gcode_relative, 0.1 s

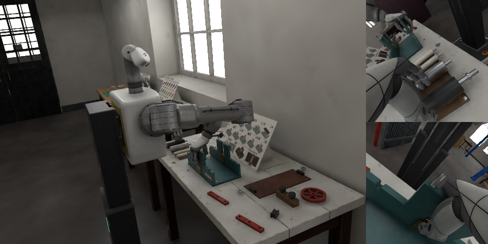R 377 132 78, -1 2 -100, -100 -4 1, 15, tips 16 33 134, 25 66 136, 7 62 134, -11 66 131. L 413 607 66, 0 -1 -100, 3 100 -1, 53, tips 13 -16 134, 25 -85 135, 7 -86 135, -12 -86 131. Base. Camera -208 -1206 794, 34 89 -31, 92 -39 -11

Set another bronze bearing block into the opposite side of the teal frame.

T1 G91 G1 X0.0 Y0.0 Z0.0 A0.0 B0.0 C0.0 S1.0
T1 M100 (thumb) 1.0 -7.1 2.0
T1 M100 (index) 0.5 5.5 1.5
T1 M100 (ring) 0.0 2.0 0.5
T2 G91 G1 X-2.6 Y-1.6 Z-5.7 A0.3 B0.0 C0.7 S52.9
